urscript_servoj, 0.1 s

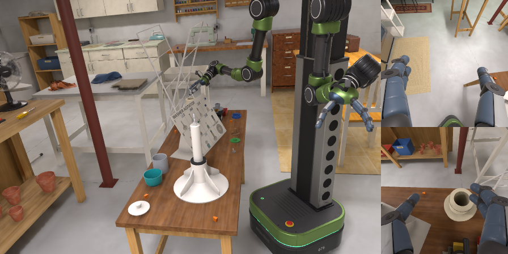R joints 77 9 86 63 -99 27, 369 -661 247, 72 -34 -61, -44 -90 -2, 98, tips 0 -58 145, 12 57 147, -12 57 147. L joints 75 -10 139 57 -99 66, 318 551 423, 53 57 -63, 71 -70 -4, 126, tips 0 75 145, 12 -74 147, -12 -74 147. Torso joints 678. Base. Camera 1074 1183 852, -31 -86 -41, -92 38 -10
servoj([1.3481, 0.1498, 1.4929, 1.1055, -1.7249, 0.4698]) # right
rq_move(57) # right
set_thumb([0.000, -0.058, 0.145]) # right
set_index([0.012, 0.057, 0.147]) # right
set_middle([-0.012, 0.057, 0.147]) # right
servoj([1.3030, -0.1795, 2.4178, 1.0035, -1.7202, 1.1454]) # left
rq_move(0) # left
set_thumb([0.000, 0.075, 0.145]) # left
set_index([0.012, -0.074, 0.147]) # left
set_middle([-0.012, -0.074, 0.147]) # left
set_torso([0.678])
set_base([0.000, 0.000, 0.0000])

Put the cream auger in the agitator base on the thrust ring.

servoj([1.3906, 0.1865, 1.3791, 1.0872, -1.6742, 0.3971]) # right
rq_move(56) # right
set_base([0.000, 0.000, 0.0002])
